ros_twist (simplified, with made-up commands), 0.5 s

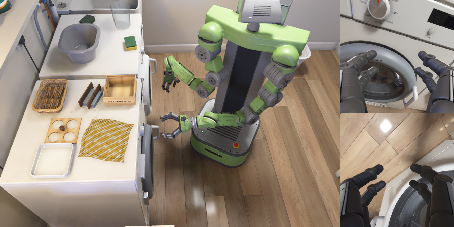R 9 -482 421, 0 -3 -100, 99 -17 0, 50, tips 18 -33 146, 18 33 147, -18 33 147, -18 -33 146. L 515 -245 707, 49 -85 -21, -81 -53 24, 77, tips 19 46 147, 18 -46 147, -18 -47 147, -18 46 147. Base. Camera 1237 178 1914, -54 -29 -79, -47 88 0

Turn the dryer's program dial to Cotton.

right_twist: {linear: {x: 0.001, y: 0.000, z: 0.000}, angular: {x: 0.00, y: 0.00, z: 0.00}}
right_gripper: {position: 0.051}
right_thumb: {thumb_x: 0.000, thumb_y: 0.000, thumb_z: 0.000}
right_index: {index_x: 0.000, index_y: 0.000, index_z: 0.000}
right_middle: {middle_x: 0.000, middle_y: 0.000, middle_z: 0.000}
right_ring: {ring_x: 0.000, ring_y: 0.000, ring_z: 0.000}
left_twist: {linear: {x: 0.150, y: -0.020, z: 0.122}, angular: {x: -0.42, y: 0.04, z: 0.03}}
left_gripper: {position: 0.076}
left_thumb: {thumb_x: 0.000, thumb_y: 0.000, thumb_z: 0.000}
left_index: {index_x: 0.000, index_y: 0.000, index_z: 0.000}
left_middle: {middle_x: 0.000, middle_y: 0.000, middle_z: 0.000}
left_ring: {ring_x: 0.000, ring_y: 0.000, ring_z: 0.000}
cmd_vel: {linear: {x: 0.000, y: 0.000}, angular: {z: 0.000}}
